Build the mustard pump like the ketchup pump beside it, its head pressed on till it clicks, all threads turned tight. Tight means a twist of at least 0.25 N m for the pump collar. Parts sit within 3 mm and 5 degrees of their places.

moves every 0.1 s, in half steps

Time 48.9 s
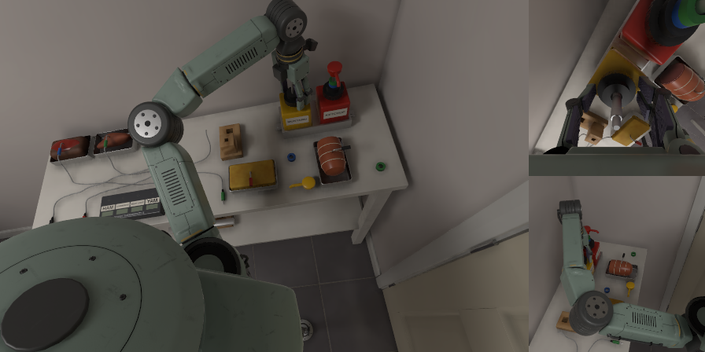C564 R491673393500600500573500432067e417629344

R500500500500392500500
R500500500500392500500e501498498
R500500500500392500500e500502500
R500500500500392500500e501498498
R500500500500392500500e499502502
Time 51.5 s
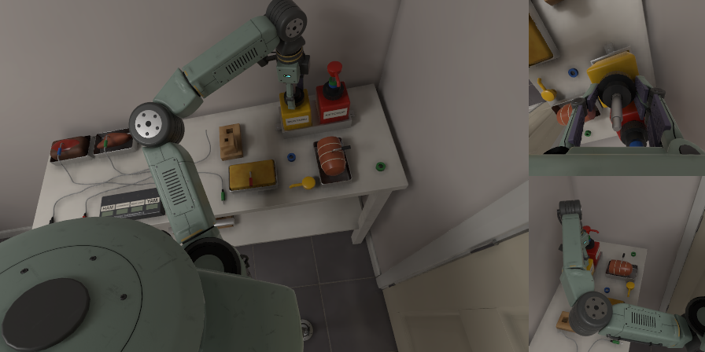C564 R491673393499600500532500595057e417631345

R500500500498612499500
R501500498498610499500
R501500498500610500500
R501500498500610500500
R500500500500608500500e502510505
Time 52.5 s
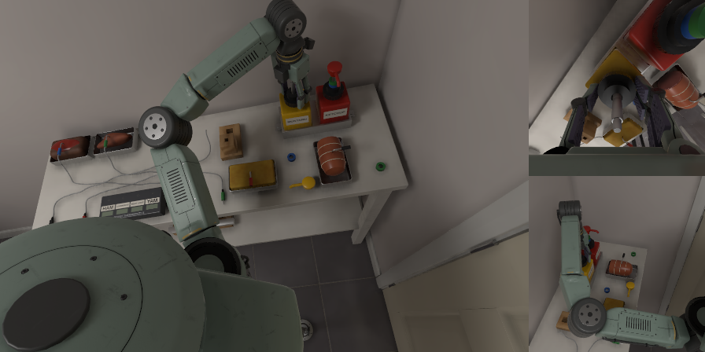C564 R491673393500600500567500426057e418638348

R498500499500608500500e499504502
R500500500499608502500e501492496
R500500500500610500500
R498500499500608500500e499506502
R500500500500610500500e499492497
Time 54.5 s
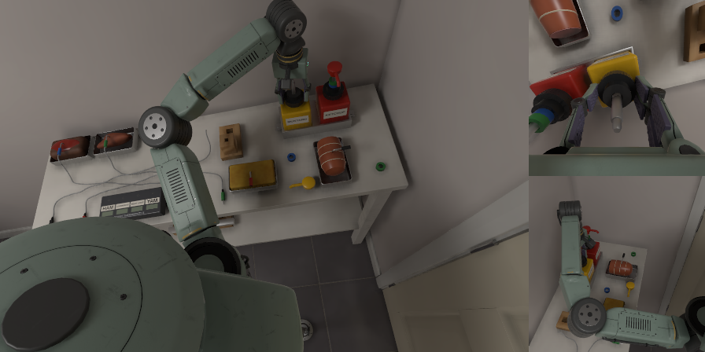C564 R491674393500600500401500517056e418639348

hold
hold
hold
hold
hold
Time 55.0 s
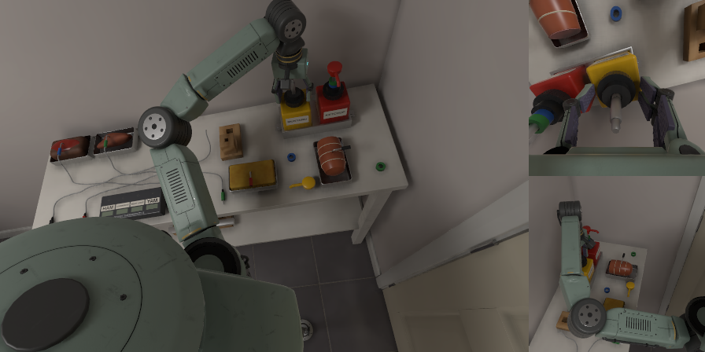C564 R491674393500600500402500518072e417639348

R501484498500498500500
R501466496500496500500
R499450489500492500500
R497450478500488500472
R492472461500486500500
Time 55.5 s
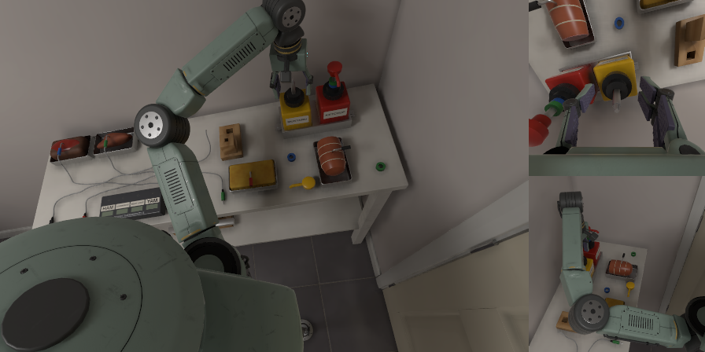C564 R491664389500600500401500511070e418634346

R491504446500486500500
R490536435500486500500
R488558430498486499500
R488572430498488499500
R489574435498488499500
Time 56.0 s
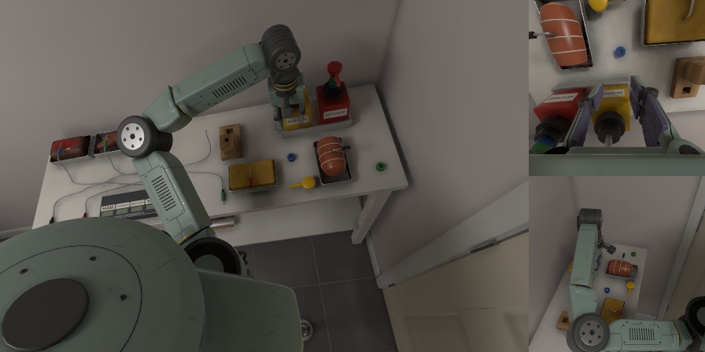C564 R488676371500600501400500499044e407637342

R491578440498488499500e463520485
R492578449498490499500e470524490
R493570464498492499500
R496556480498492499500
R499536491
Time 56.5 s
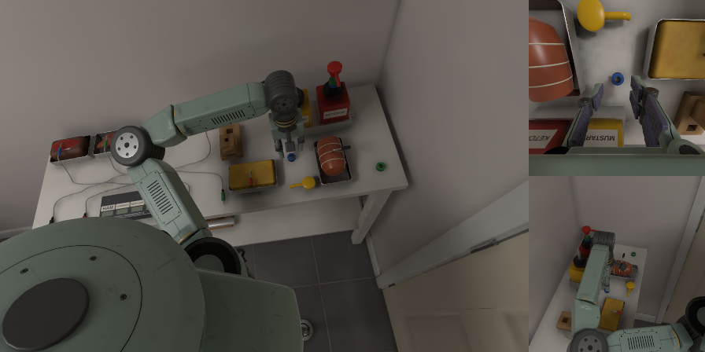C564 R486694361500600500401500490044e399644340

R501518498
hold
hold
hold
R498510499
R498524499
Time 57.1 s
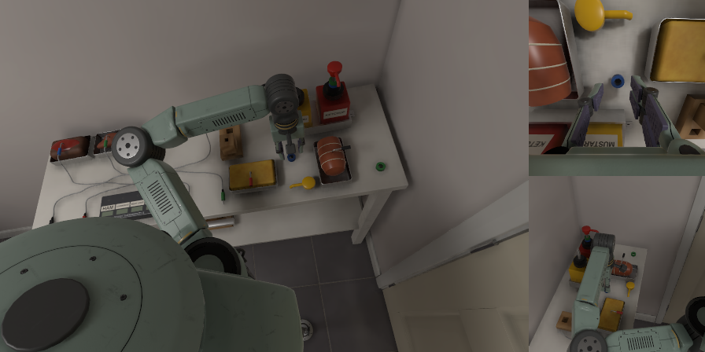C564 R486697361500600500401500490044e399645340

R498534499
R498536499502500501493
R498528499
R498518499
R500510500
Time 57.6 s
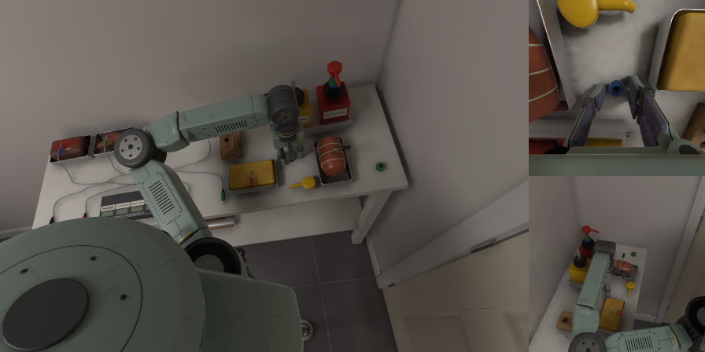C564 R486704361500600501401500490037e398649341

hold
hold
R500500500500500500490
R500500500500500500483
hold
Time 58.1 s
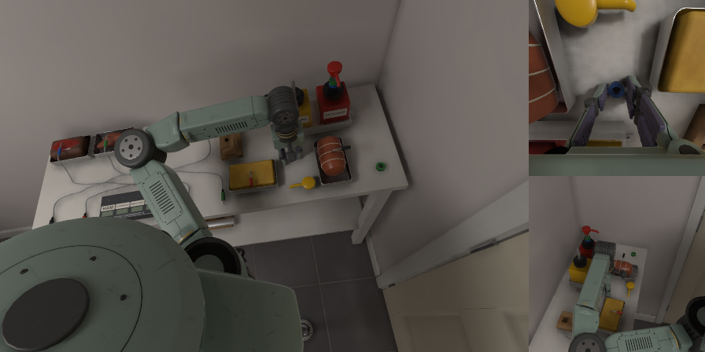C564 R486705361500600501401500490027e398649341

hold
hold
hold
hold
hold
R500482500
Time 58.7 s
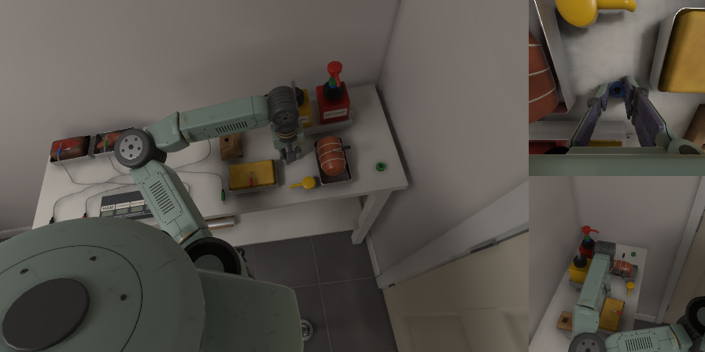C564 R486705361500600501401500490024e398649341

R499460502
R500434506
R502416513
R506406525497500501500
R507402534
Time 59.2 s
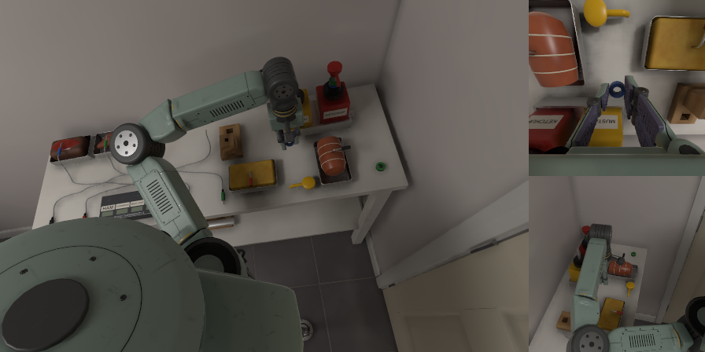C564 R486684365500600500401500490024e401641340

R508404543
R508412549
R510416558
R512420563
R515420568
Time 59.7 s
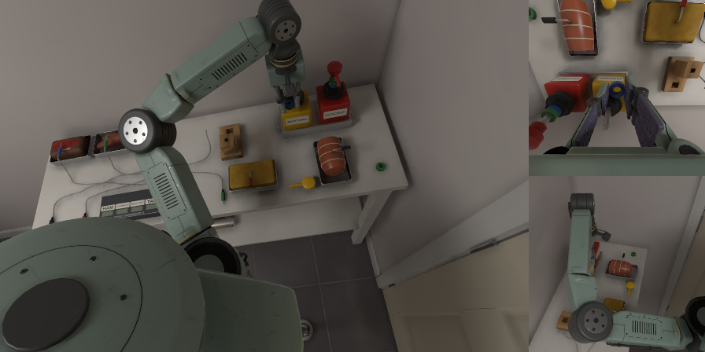C564 R489660380500600499401500490024e412631342

R514426570
R511442561
R507456549
R504474531
R503488516
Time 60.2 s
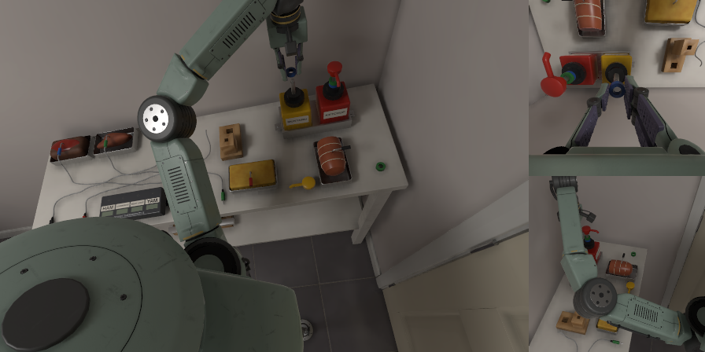C564 R491647393499600499401499490024e426625344

hold
R499500502
hold
hold
R501516498
R503530499
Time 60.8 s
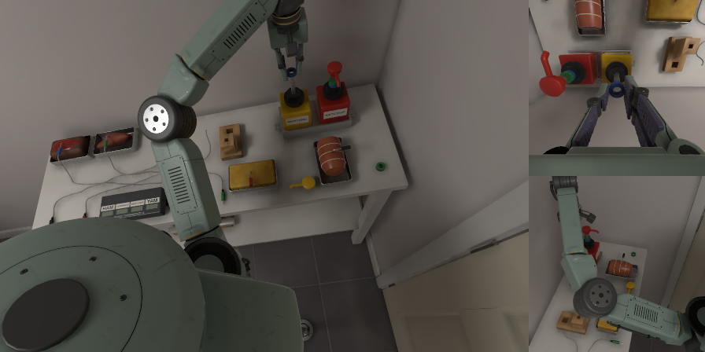C564 R491649393499600500401499490024e426625345

R501536498498502499500
R501534498
R500532500
R500534500
R500540500
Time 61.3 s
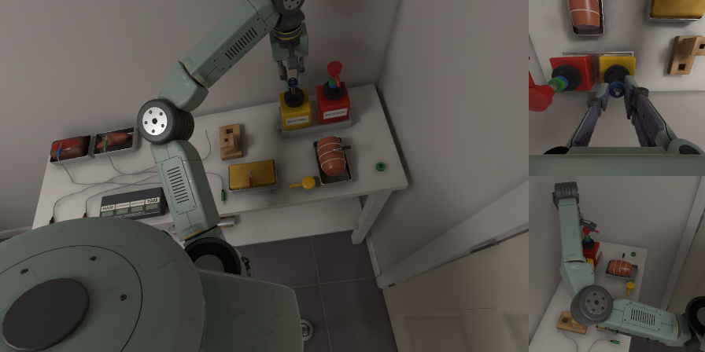C564 R492658393499600499400499491024e423630346

R500548500
R500542500
R500528500
R500514500
R500504500
hold
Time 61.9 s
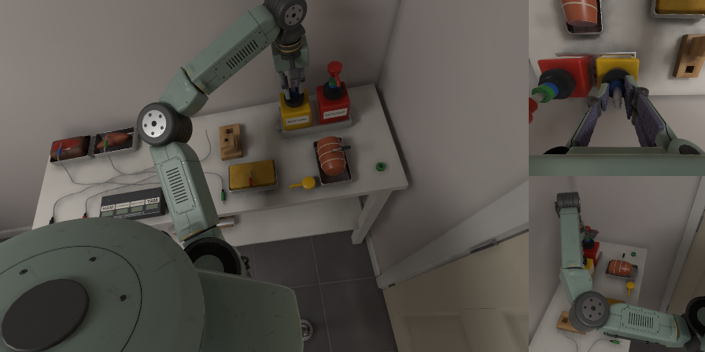C564 R492666393500600499400500491024e420634347

hold
R500500500
hold
hold
hold
R500500500500500500516
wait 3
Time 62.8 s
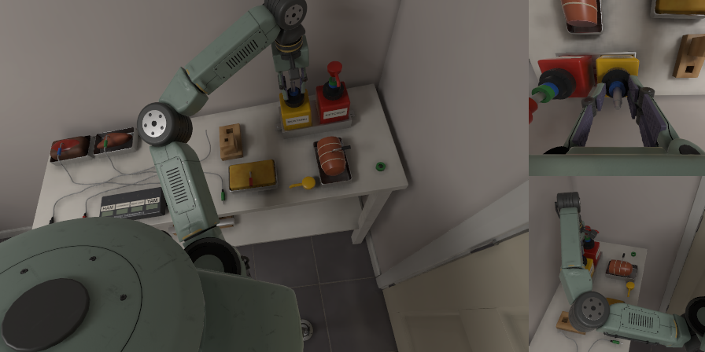C564 R492666393500600499400500491040e420634347

hold
hold
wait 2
R500484500
R503462499500498500500
R510434489502496501500
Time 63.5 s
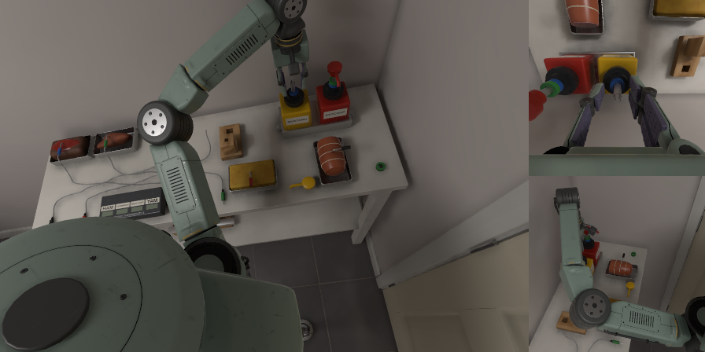C564 R492661392500600499401500490040e421632347

R522422474502494501504
R537434454500494500500
R551466437500492500500
R560502430500494500500
R566526425500494500500
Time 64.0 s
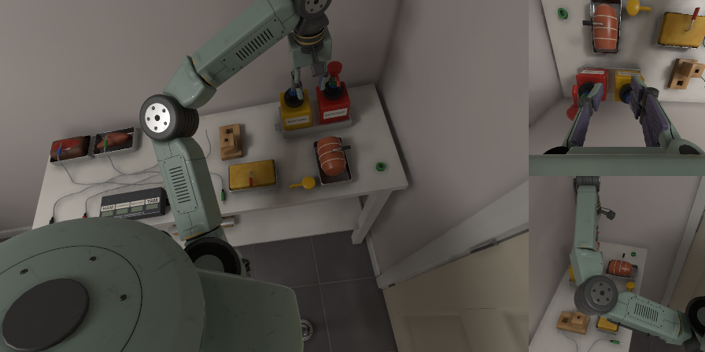C564 R505651377499600500401499484044e428624344

R568542424
R566550430499496497500
R568556432499494497500
R570558437498494499500
R576560444500496500500
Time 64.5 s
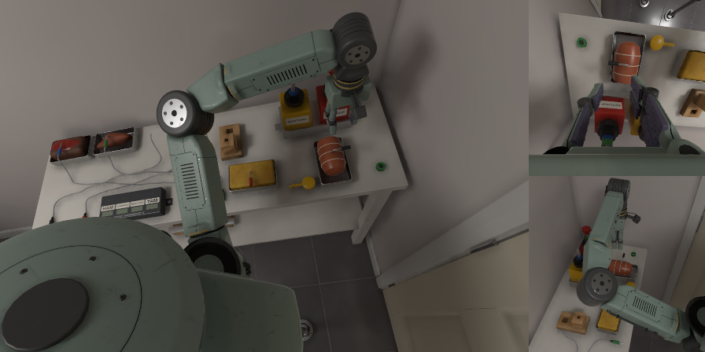C564 R523665359499600500402499479044e435626347

R578562451501496498500
R579564462499496497500e564528518
R579568472498496499500e571546522
R577574478500494500500e572546518
R571578478501494498500
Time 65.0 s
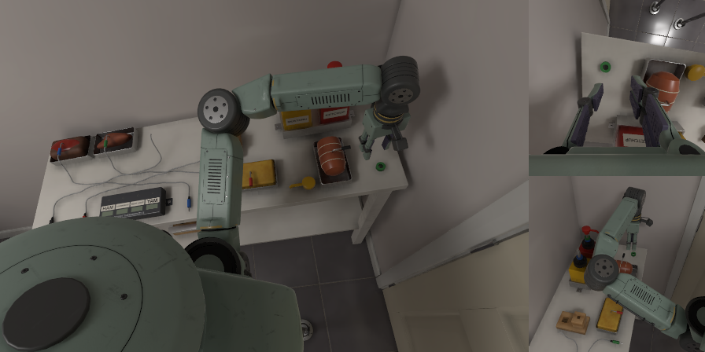C564 R545684350499600500403499474044e454634352

R552574484501496498500
R532568492501498498500
R513544500501498498500
R502522501
R500506500
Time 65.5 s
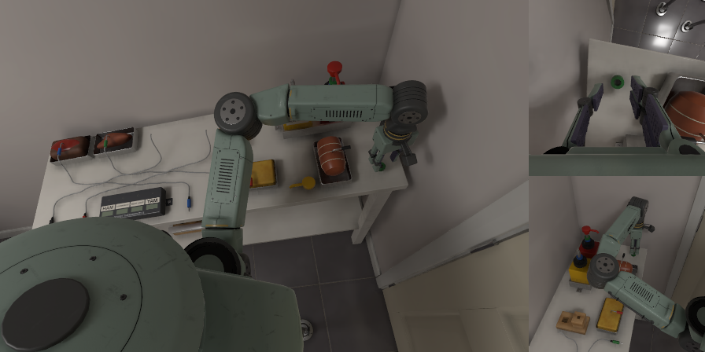C564 R551696348500600500404500472044e461641353

R500502500
hold
hold
R498510499
R497520501
R497530501
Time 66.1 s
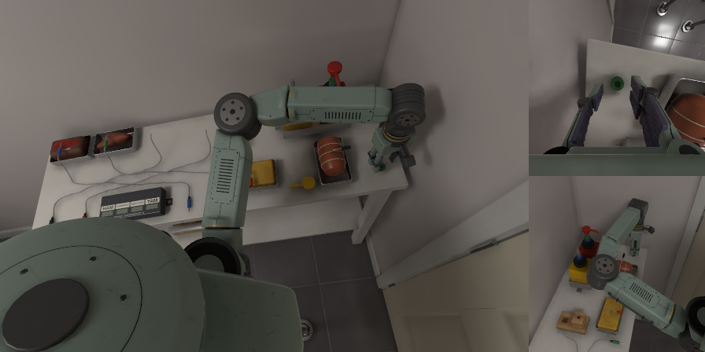C564 R550699348500600500404500472044e460642354

R497534501500502500493
R500528500
R500518500
hold
hold
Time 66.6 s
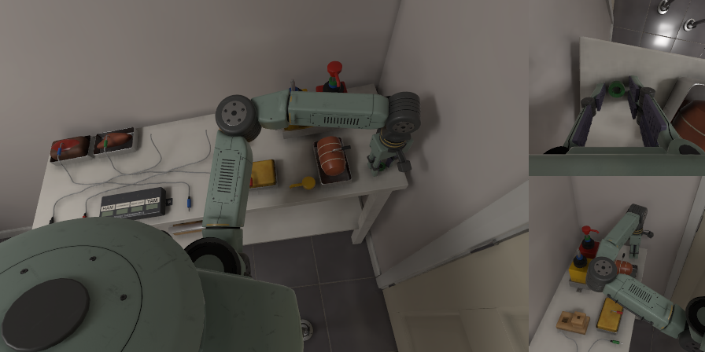C564 R550705348500600500404500473037e460645355

R500500500500500500482
hold
hold
hold
hold
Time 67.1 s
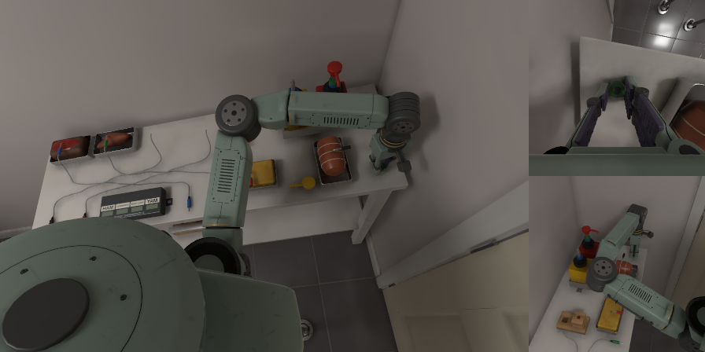C564 R550705348500600500404500473024e460645355

hold
hold
hold
R500484500500498500500
R497462501500496500500
R490438505500494500500
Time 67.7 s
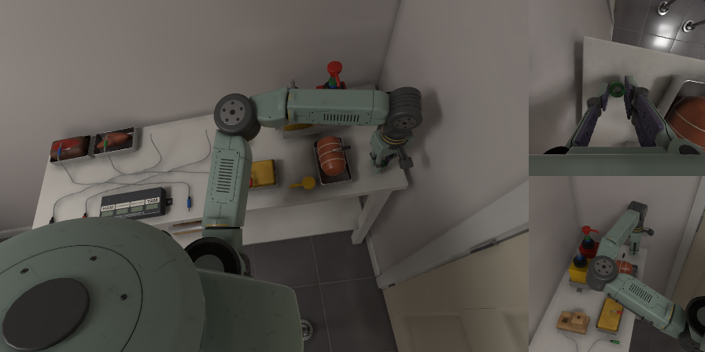C564 R550699348500600500404500471024e460643354

R482418511500490500500
R468412521499486502500
R454416529499484502500
R442424533500486500500
R435432537500486500500
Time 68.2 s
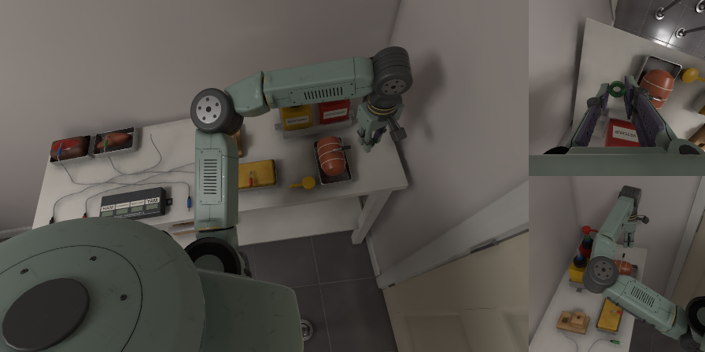C564 R538677355500600500409501460024e451633351

R429440541499486502500
R426446542499488502500
R423450545500488500500
R426454549500488500500
R425454552499486502500
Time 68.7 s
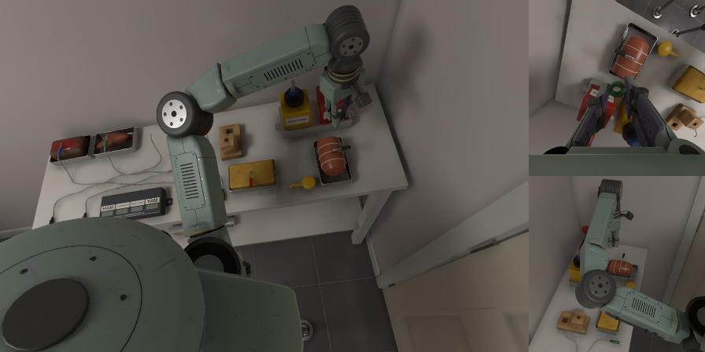C564 R518663368501600500414500449024e434628348

R426456555499486502500
R429456560500488500500
R432458561500488500500
R434460564501486503500
R438462563501486503500
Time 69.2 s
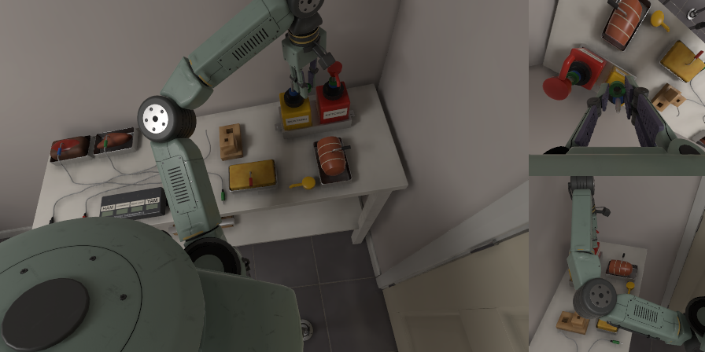C564 R499651384500600499421500438024e426625344

R449470556502490501500
R461478546502492501500
R478488528
R492494512
R496498505
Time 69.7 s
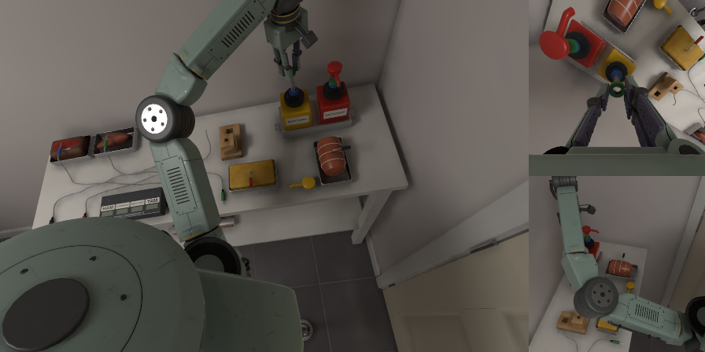C564 R491647393500600500424500435024e426624344

hold
hold
hold
R503514499
R503526499
R502532501
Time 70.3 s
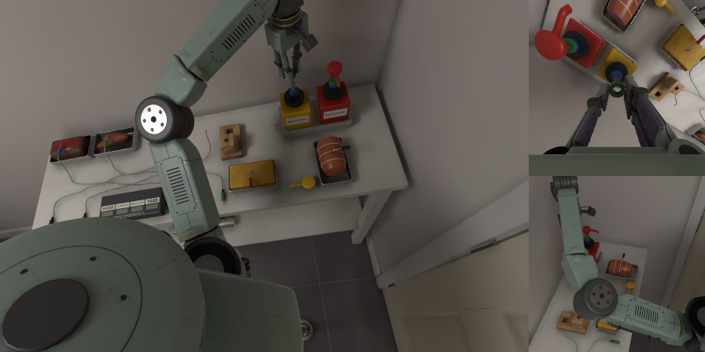C564 R491649393500600500424500435024e425625344

R502532501
R500532500
R500530500
R500534500
R500538500
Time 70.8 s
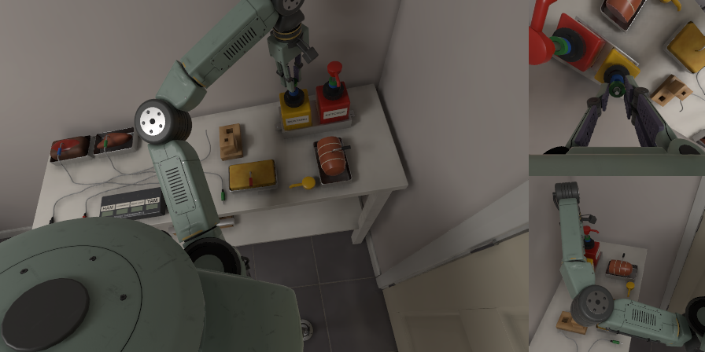C564 R491658393500600500424500435024e422629345

R500534500
R500524500
R500512500
hold
hold
R500500500
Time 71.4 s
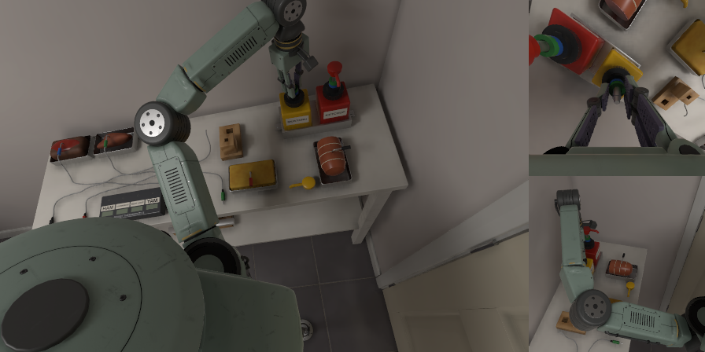C564 R491663393500600500424500435024e420631346

hold
hold
hold
R500500500500500500516
hold
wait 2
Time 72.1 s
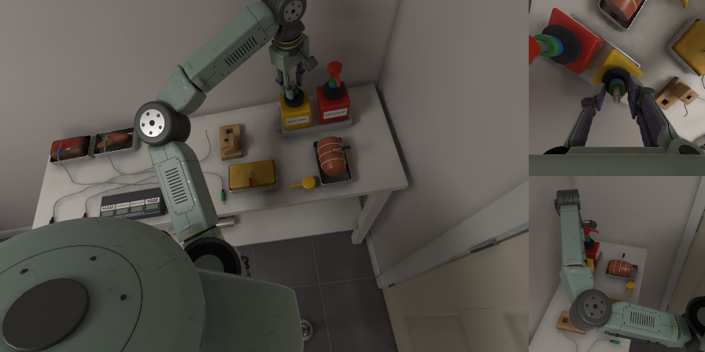C564 R491663393500600500424500435040e420631346

hold
hold
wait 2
R500486500500496500500
R501468496500490500500
R503450486500480500500
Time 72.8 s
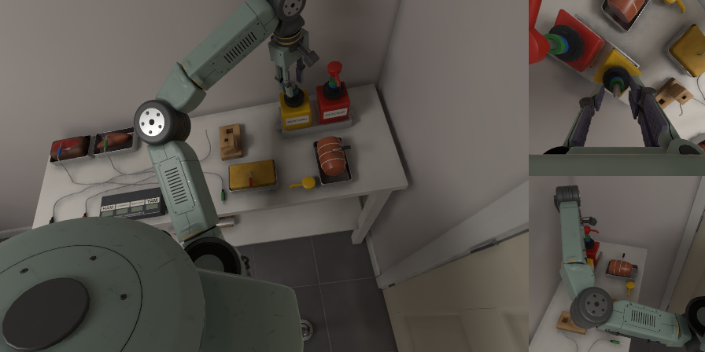C564 R492659392500600500428500431040e421630345

R502444475500470500518
R504458457500466500500
R506480441500464500500
R508506427498464499500
R510526417498466499500
